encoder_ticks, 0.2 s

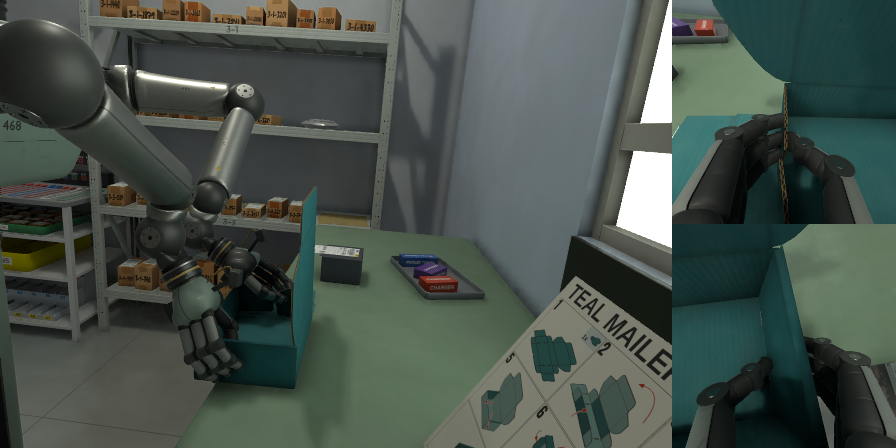R joints 91 17 -122 110 -70 -43 -83, 534 -114 832, 55 -13 -82, -7 -99 10, 27, tips 0 -21 143, 23 22 146, 0 23 146, -23 25 146. L joints 94 21 -143 116 -20 -73 -112, 566 126 848, 85 -3 -53, -3 -100 2, 0, tips 0 8 144, 23 -7 145, 0 -7 146, -23 -6 146. Torso joints 743. Base. Camera 737 -709 1218, -8 97 -23, 99 9 7
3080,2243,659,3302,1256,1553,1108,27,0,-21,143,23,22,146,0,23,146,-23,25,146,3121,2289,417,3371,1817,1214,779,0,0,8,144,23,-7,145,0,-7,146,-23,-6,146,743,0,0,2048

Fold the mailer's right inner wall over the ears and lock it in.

3077,2241,653,3303,1262,1545,1098,10,0,-17,142,23,17,145,0,18,145,-23,21,145,3101,2281,423,3356,1813,1196,778,0,0,-12,132,23,4,141,0,5,141,-23,3,141,742,0,0,2048
